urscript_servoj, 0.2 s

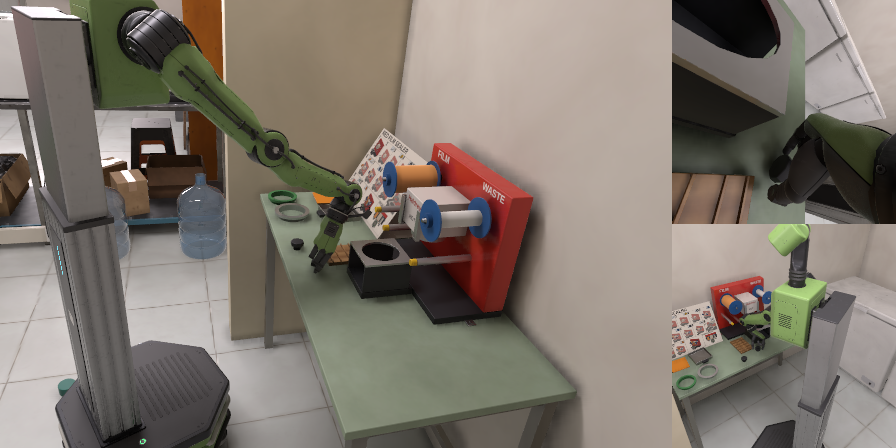R joints 38 12 25 -94 122, 446 -304 26, -9 38 -92, -76 -62 -18, 33, tips 14 14 125, 15 79 126, 7 44 74, -10 40 66. Torso joints 822. Base. Camera -342 -1272 775, 59 68 -44, 78 -62 8
servoj([0.6607, 0.2174, 0.4375, -1.6458, 2.1243])
rq_move(168)
set_thumb([0.014, 0.014, 0.125])
set_index([0.015, 0.079, 0.126])
set_middle([0.007, 0.044, 0.074])
set_ring([-0.010, 0.040, 0.066])
set_torso([0.822])
set_base([0.000, 0.000, 0.0000])

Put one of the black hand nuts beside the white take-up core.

servoj([0.6616, 0.2171, 0.4355, -1.6453, 2.1247])
rq_move(184)
set_thumb([0.014, 0.018, 0.125])
set_index([0.015, 0.074, 0.126])
set_middle([0.007, 0.044, 0.075])
set_base([0.000, 0.000, 0.0002])
